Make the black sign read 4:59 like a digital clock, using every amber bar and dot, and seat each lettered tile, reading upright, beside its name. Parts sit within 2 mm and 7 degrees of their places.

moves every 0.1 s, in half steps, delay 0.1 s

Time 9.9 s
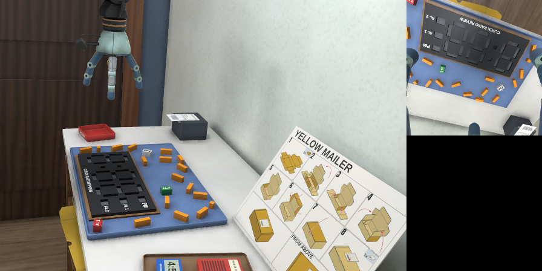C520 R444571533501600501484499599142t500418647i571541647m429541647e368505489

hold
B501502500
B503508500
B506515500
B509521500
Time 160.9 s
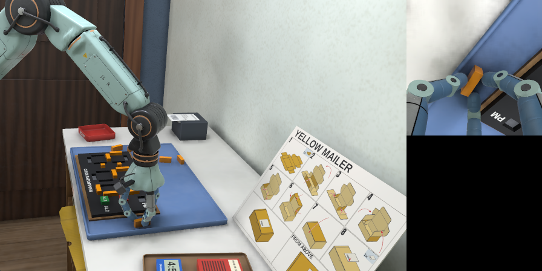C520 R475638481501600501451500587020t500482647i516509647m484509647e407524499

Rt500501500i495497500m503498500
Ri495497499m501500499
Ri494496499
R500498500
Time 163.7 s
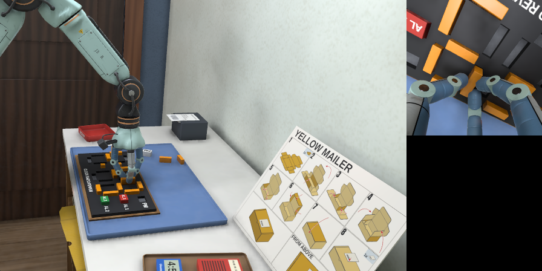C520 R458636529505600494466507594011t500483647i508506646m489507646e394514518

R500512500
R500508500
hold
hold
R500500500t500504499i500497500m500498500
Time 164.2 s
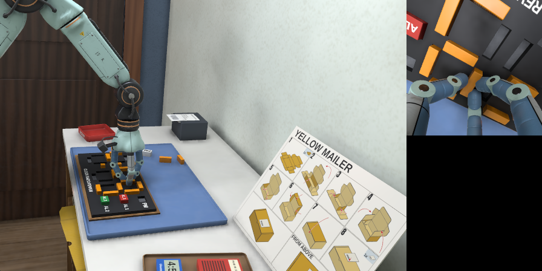C520 R458637529505600494466507594011t500483647i508506646m489507646e394514519

Rt500501500i500500501m500501500
R500500500t500498500i502501500m498501500
Rt500496499i504502500m496502500
Rt500493499i512506500m492504500
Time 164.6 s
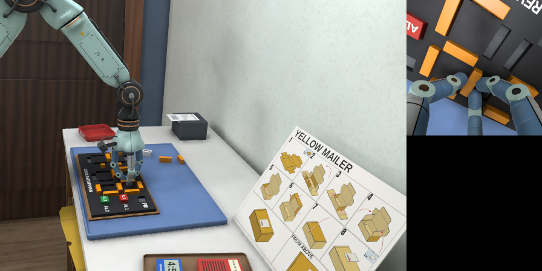C520 R458637529505600494466507594013t500481648i508507646m489508646e394514519

Ri514506500
Rt500499500i513505501m495502501
R500496500i510504501m497501501
R500482500
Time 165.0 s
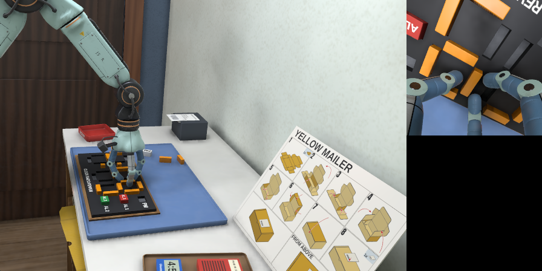C520 R458637529505600494466507594030t500475647i519512645m482511646e394514519

R502468506500502500500i501500500
R514470529500506500500i496498500
R528480558503508501500
R541490587503512503500
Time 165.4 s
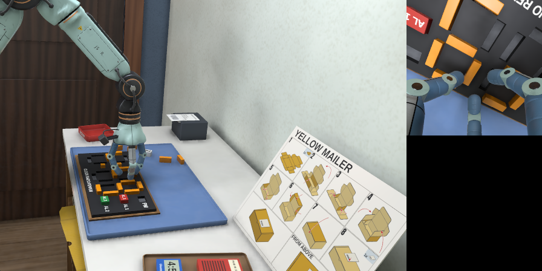C520 R459632532505600494468507594033t500477647i523513646m481511647e392513519

R550494606505516503500
R554498613505518503500
R554502613504518501500
R554506613506518500500
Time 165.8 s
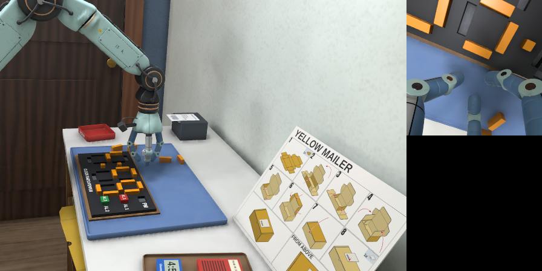C520 R469630554502600496479504598030t500477647i521512646m481511647e401521528

R550510608506516500500
R538516584506512500500
R526518555504508501500
R513512525
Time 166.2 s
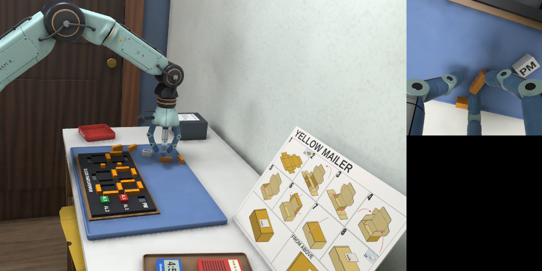C520 R479632576501600499490501600030t500477647i520512646m481511647e410533539

R504504505502502499500
hold
hold
R500512500501500497500
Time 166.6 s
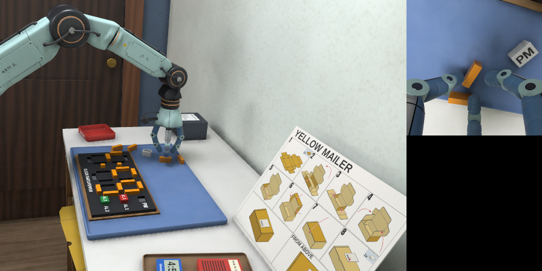C520 R481633579500600500492500600030t500477647i520512646m481511647e411536540

R498522501
R498522501
R500516500t500506499i496498500m504497500
R500510500
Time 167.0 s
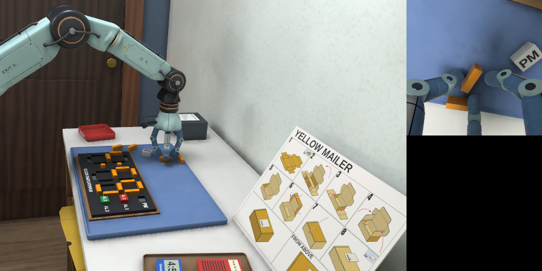C520 R481637579501600501492499600030t500477647i520512646m481511647e412537541

R500506500t500506500i496498500m504497500
Rt500504500i496498500m505498500
Rt500502500i496498500m505498500
Rt500499500i496497500m501500500
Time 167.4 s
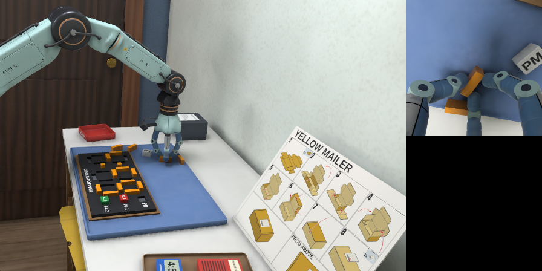C520 R481638579501600501492499600020t500483647i516510646m485509647e412537541

Ri496497500
R500498500i496497500
R500480500i495497500
R497462497500502500500t500503499i498498499m502498499
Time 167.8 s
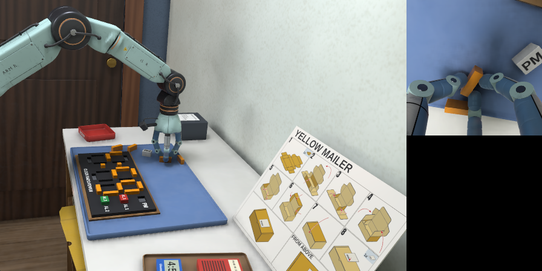C520 R481638579501600501492499600017t500481647i512508647m486509647e412537541

R478456478500518500500t500507498i495497497m506496497
R457462457498534501500t500507497i496497497m506496497
R436474439496550501500
R423486424496562501500t500505498i497495498m502497499
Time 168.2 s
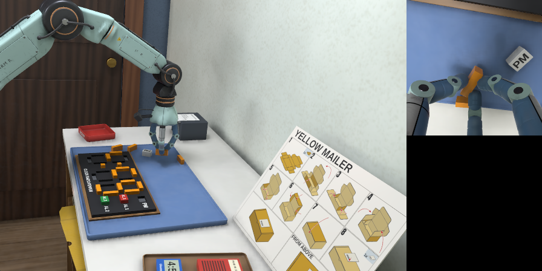C520 R476630575502600500506499600012t500483647i509508646m490507645e407529537

R416492418497566503500i498495498
R414496417497568503500m501496499
R416500418495568504500
R417502420496566506500
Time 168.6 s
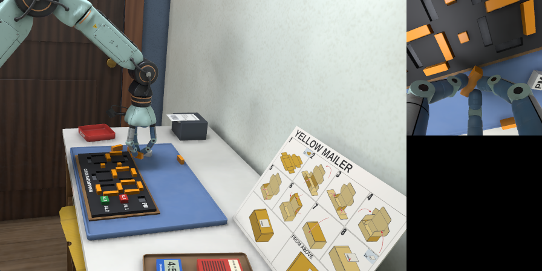C520 R456628555500600498558501582011t500483647i509507646m490507645e391513525

R416504418497568505500i497497498m503497499
R419508419497566505500
R436514439497550503500
R460520463497532503500
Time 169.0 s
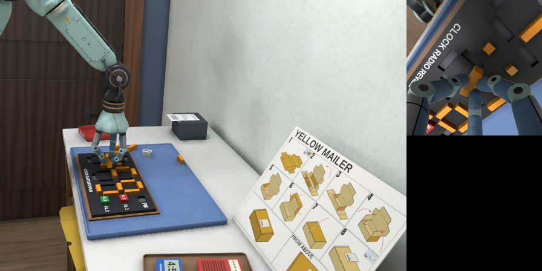C520 R440629539497600498587504549011t500483647i509507646m490507646e382508519

R482524483499516503500
R494526494
R499516498
hold
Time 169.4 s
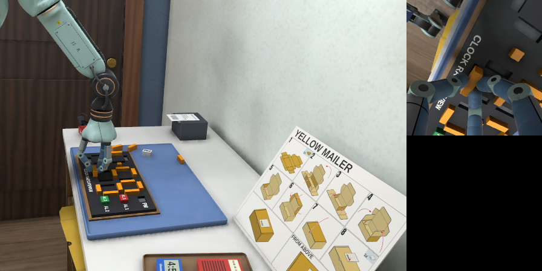C520 R434634534495600498594505535011t500483647i508507646m491507646e382507518

hold
R500500500497498499500
R500502500
R498504501
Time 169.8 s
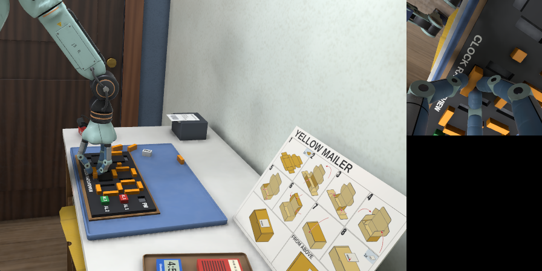C520 R434635534495600497593505536011t500483647i508507646m491507646e382508518

R500508500
R500512500i498496498m502496498
R500512500
R500508500
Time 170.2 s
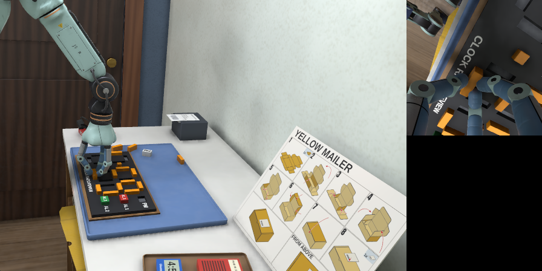C520 R434636534495600497593505536010t500483647i508507645m491507646e383508518

hold
hold
Rt500504498i499497499m501497499
R500498500t500501500i500499500m500499500
Rt500499500i501501500m499501500
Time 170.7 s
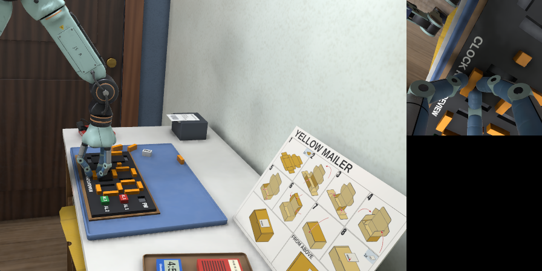C520 R434637534495600497593505536010t500482647i508507645m491507645e384508518

R500498500t500497500i503502500m497502500
Rt500495500i505502500m495503500
Rt500494500i509504501m491504501
Rt500498499i508503501
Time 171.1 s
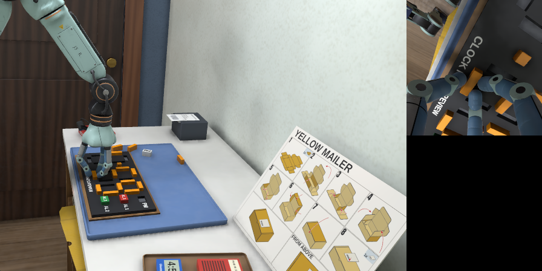C520 R434637534496600497593505536017t500479647i511508645m488508645e384508518

Ri506502501
R500498500m497501500
R500484500
R503470503i501500500m499500500
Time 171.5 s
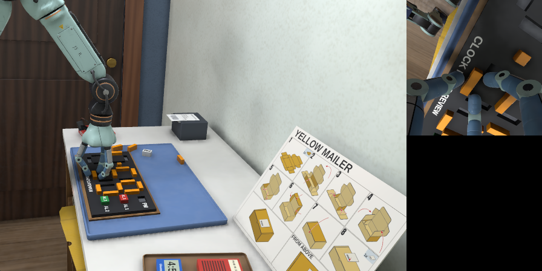C520 R434637534496600497593505536029t500477646i519511646m481511646e384508518

R523472518
R548482537499498498500
R573490554501498497500
R587492566
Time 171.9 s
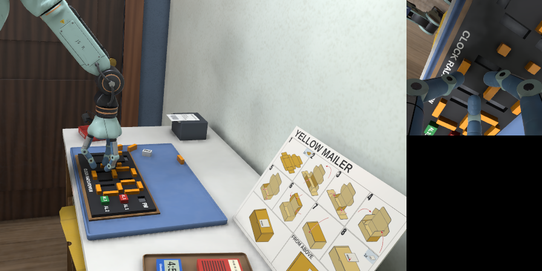C520 R439631538496600497593505536030t500477646i519511646m480512646e383508519

R591494571501498497500
R591498571503498497500
R591500571503498497500
R590502569503498497500
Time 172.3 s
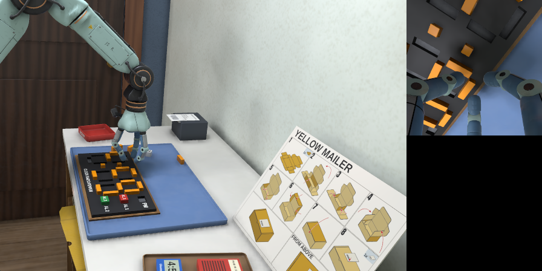C520 R459630553497600498593503537030t500477646i519511646m480512646e396517526

R591504571503498495500
R591506571503500495500
R593508571503500497500
R588510568503498497500
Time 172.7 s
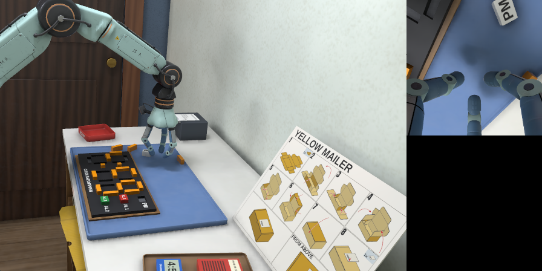C520 R479630569499600499592501538030t500477646i519511646m480512646e409531535

R568514553503498495500
R545516534
R522510516
hold
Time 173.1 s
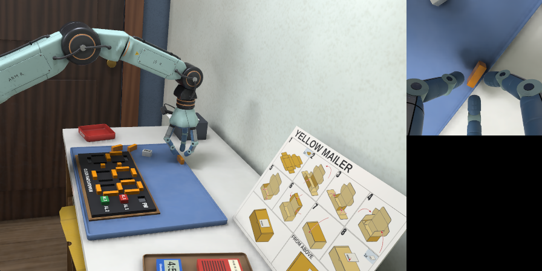C520 R494633581500600500592500539030t500477646i519511646m480512646e419549543

hold
hold
R499512498502500499500
R497522499
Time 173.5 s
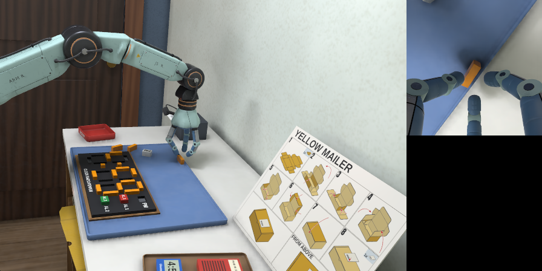C520 R495633581501600500592499539030t500477646i519511646m480512646e419549543

R498522501
R500518500
R500512500
hold
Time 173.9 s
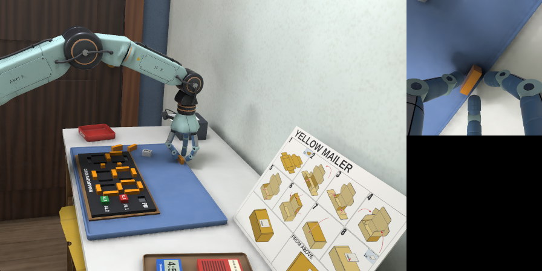C520 R495637581501600501592498539030t500477646i519511646m480512646e420550543

hold
R500500500t500504500i496498500m503498500
hold
Rt500505500i496498500m504498500
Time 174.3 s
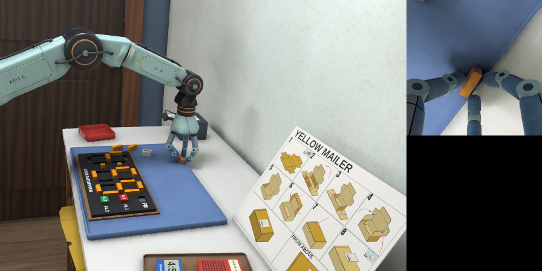C520 R495638581501600501592498539026t500479646i518510647m482511646e420550543

Rt500504500i496497500m504498500
Rt500504500i496497500m504498500
Rt500499500i496497500m504498500
Rt500499500i500500499m504497500
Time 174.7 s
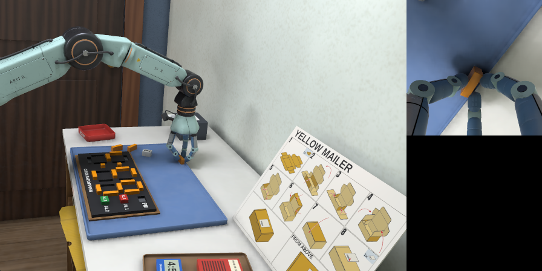C520 R495638581501600501592498539017t500482647i513508647m486509647e420550543

Rm504497500
Ri501501500m504497500
Rm505497500
Rt500504499i497498499m503497498
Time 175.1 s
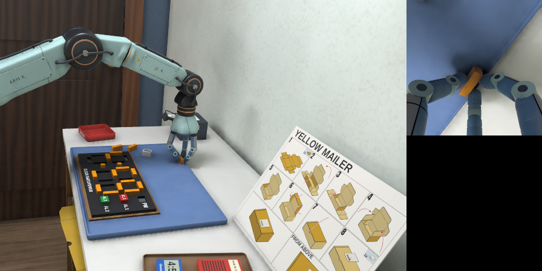C520 R495638581501600501592498539016t500481647i514509647m490507647e420550543

Rt500506497i494496497m504497496
hold
Rt500506498i497497499m503496498
Ri499498500
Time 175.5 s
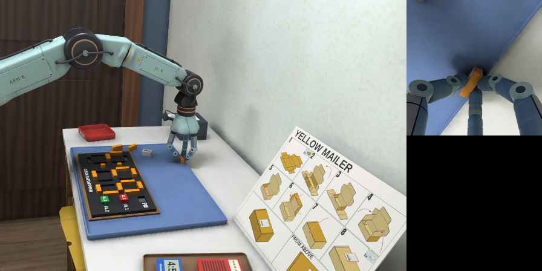C520 R495638581501600501592498539011t500482646i510507645m492507645e420550543

Rm502495499
hold
R500496500
R500480500
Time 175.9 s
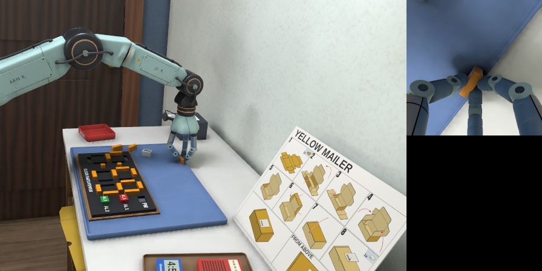C520 R495638581501600501592498539011t500482647i510507646m492506646e420550543

R497462497500502500500i500497499m501494498
R480458479501516502500
R461464458499536503500
R440474438499554503500
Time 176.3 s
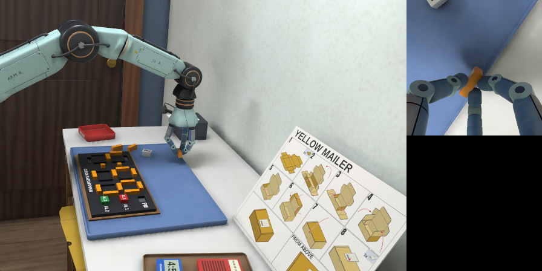C520 R492631578501600501595499530011t500482647i510507645m492506646e418545541

R427486425499564503500
R421492421499570504500
R421494421500570506500
R421496421499570504500i501497500m501495499
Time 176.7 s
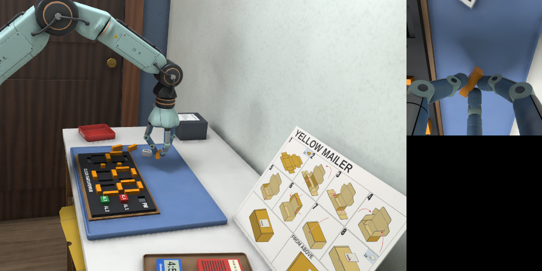C520 R476628562499600501598501482011t500482647i510507645m492506646e407528532

R423498420499570504500
R423502418502570506500
R421504419502570506500
R421504421501568504500
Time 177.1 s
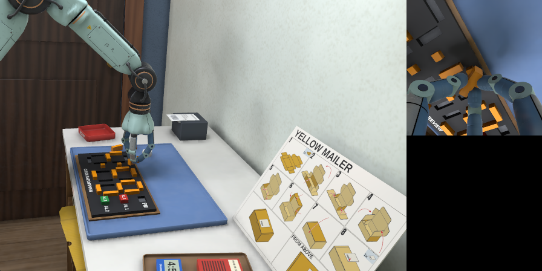C520 R456628542497600504570505429011t500482647i511507646m492506646e392513520

R425508426501566504500
R443514441501552502500
R464518461501534502500
R482522483501516502500
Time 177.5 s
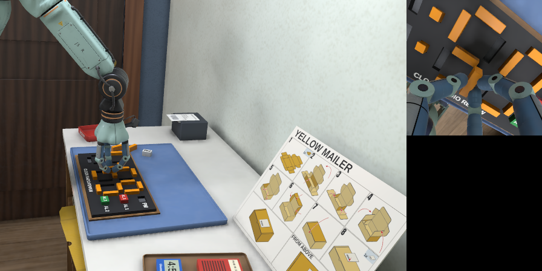C520 R443631529498600507537507407011t500482647i511507646m492506646e383508514

R494524496
R500516500498500501500
hold
hold
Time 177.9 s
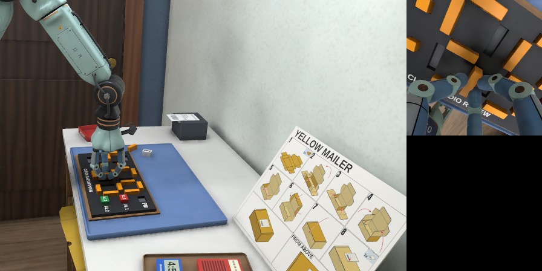C520 R443634528498600507535507406011t500482647i511507646m492506646e385509515

R499502498499496498500
R499504498501494496500
R500506500
R500508500
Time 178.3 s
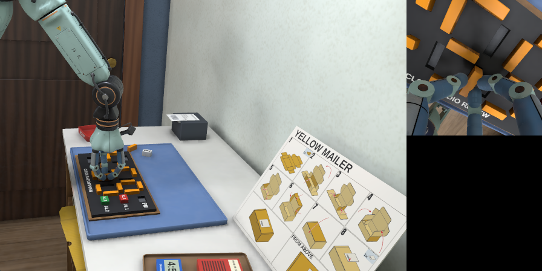C520 R442635528500600507537507407011t500482647i511507646m492506646e385509515

R500512500
R500512500
R500508500
hold
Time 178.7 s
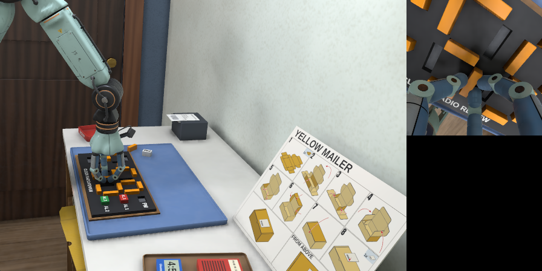C520 R442637528500600507537507407011t500482647i511506646m492505646e387509515

hold
R500502500t500504499i500499500m500498500
R500500500t500501500i500501500m501500500
Rt500498500i502501500m498501500
Rt500496499i504502500m496502500
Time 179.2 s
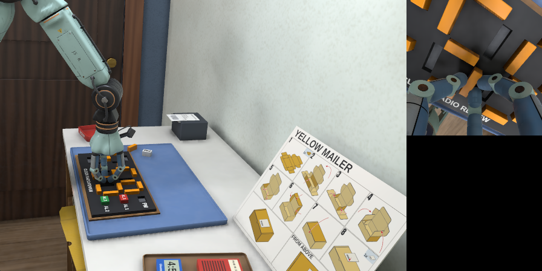C520 R442637528500600507537507407012t500481648i511507646m492506646e386509515

Rt500493499i508504500m488506500
Rm487506500
Rt500499500i505503501m487506501
R501498502t500502500m490504501
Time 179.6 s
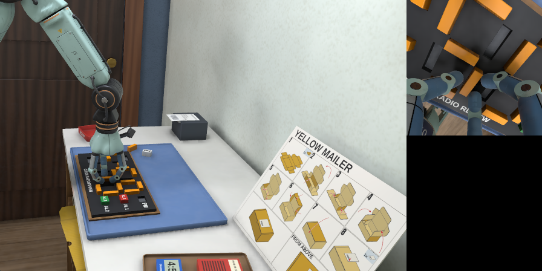C520 R442637528500600507537507407027t500475647i517510646m484510645e386509515

R500482500i502501501m493503501
R502468506500498500500m497501501
R504470532498490501500m503499501
R510482562498482501500m505498500
